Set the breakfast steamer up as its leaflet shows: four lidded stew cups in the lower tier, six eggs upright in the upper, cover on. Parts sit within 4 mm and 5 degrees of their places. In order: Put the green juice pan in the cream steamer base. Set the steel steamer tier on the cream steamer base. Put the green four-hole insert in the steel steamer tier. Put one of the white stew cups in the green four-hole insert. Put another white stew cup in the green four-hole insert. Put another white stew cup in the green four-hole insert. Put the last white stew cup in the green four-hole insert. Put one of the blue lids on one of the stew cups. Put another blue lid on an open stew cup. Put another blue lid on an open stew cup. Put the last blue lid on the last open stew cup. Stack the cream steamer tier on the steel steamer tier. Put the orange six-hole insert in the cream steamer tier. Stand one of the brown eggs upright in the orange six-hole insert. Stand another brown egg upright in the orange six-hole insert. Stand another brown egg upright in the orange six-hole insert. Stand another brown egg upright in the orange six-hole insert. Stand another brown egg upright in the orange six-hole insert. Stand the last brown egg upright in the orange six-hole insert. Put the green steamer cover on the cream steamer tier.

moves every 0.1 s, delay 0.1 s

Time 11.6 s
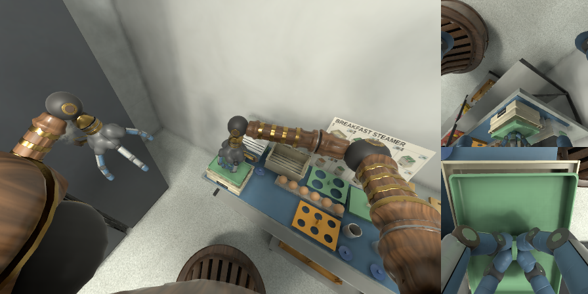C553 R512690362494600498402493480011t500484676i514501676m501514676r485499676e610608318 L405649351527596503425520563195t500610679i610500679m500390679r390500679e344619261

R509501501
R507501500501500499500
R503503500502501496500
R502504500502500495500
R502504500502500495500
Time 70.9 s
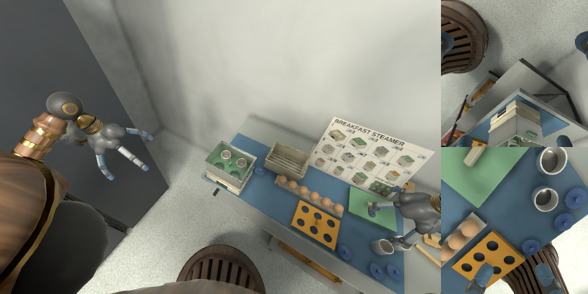C553 R663672284500600500447500415179t500359658i640500660m500557680r442500679e664564187 L404649352527596503425520563195t500610679i610500679m500390679r390500679e343619262

R539529475e500467506
R533533479500501500500e501491504
R523534485e502512502
R513533490500501499500
R506527494
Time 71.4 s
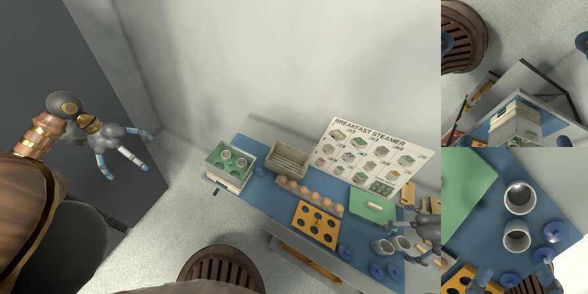C553 R678688274499600500446499416179t500359658i640500660m500557680r442500679e664559188 L404649351527596503425520563195t500610679i610500679m500390679r390500679e343619262

R502520497501501499500
R500510499
hold
hold
hold
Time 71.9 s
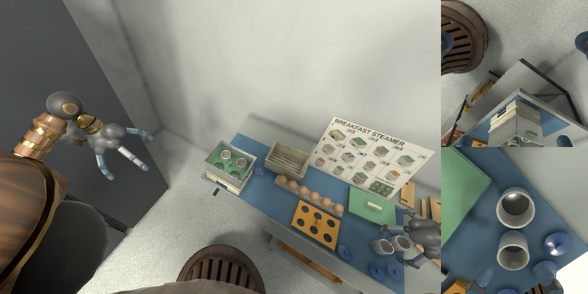C553 R680695274500600500445500416179t500359658i640500660m500557680r442500679e664566188 L404649352527596503425520563195t500610679i610500679m500390679r390500679e343619262

hold
hold
R499499500
R498499501
hold
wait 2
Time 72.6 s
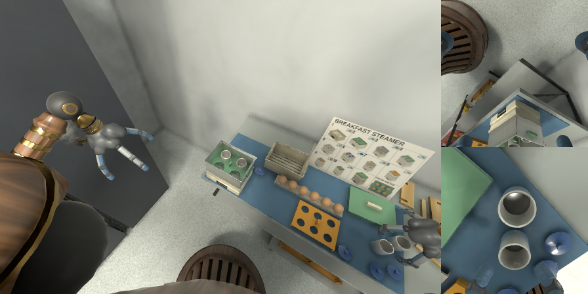C553 R679695274500600500445500416179t500359658i640500660m500557680r442500679e664566189 L404649352527596503425520563195t500610679i610500679m500390679r390500679e343619262

R499506499
R500514499
R500516499
R500513499
R499510499
